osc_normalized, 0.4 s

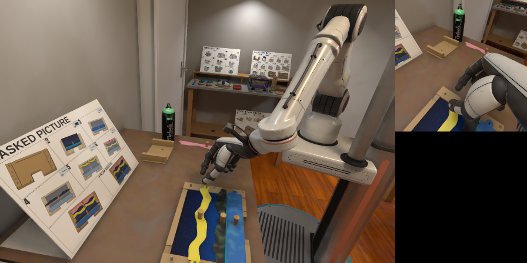R 407 481 83, 38 27 -89, 53 -85 -4, 7, tips 29 42 177, 30 89 178, 8 51 102, -13 47 96, -28 48 88. Base. Camera 219 1039 519, 35 -83 -43, -90 -42 7

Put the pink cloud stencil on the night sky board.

[0.189, -0.525, 0.038, -0.006, 0.046, -0.514, 0.90, 0.000, 0.000, 0.000, 0.000, 0.000, 0.000, 0.000, 0.000, 0.000, 0.000, 0.000, 0.000, 0.000, 0.000, 0.000, 0.000, 0.000, 0.000]
